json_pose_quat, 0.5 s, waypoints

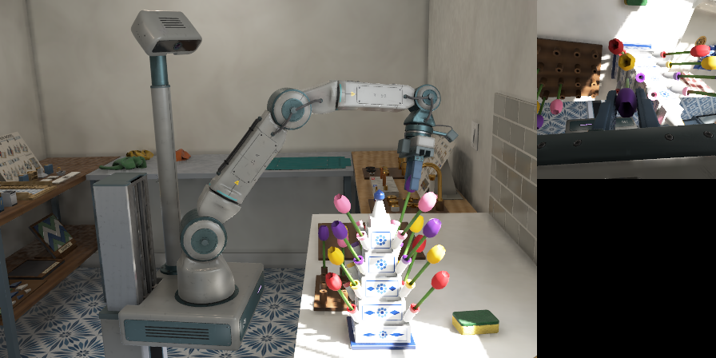R 580 127 1254, -14 -33 -93, 33 -90 27, 24. Base. Camera 477 -1297 1608, -18 96 -23, 98 17 -4
{"arm": {"position": [0.580, 0.127, 1.254], "rotation": [0.156, 0.971, 0.154, -0.096], "gripper": 0.024}, "base": [0.000, 0.000, 0.000]}

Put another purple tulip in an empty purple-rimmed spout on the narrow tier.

{"arm": {"position": [0.598, 0.105, 1.258], "rotation": [0.179, 0.968, 0.135, -0.114], "gripper": 0.021}}
